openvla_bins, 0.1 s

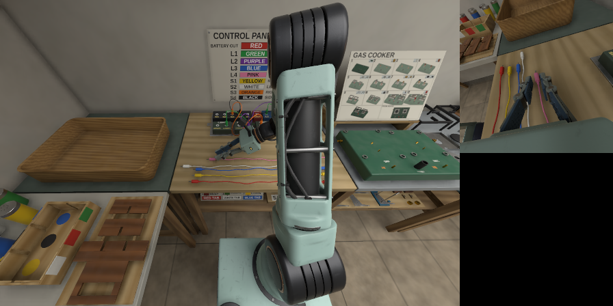R -44 4 682, -82 38 43, -1 -76 65, 21. Base. Camera 564, 0 -65 -76

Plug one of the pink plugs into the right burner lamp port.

124 131 131 128 127 127 39 128 128 128
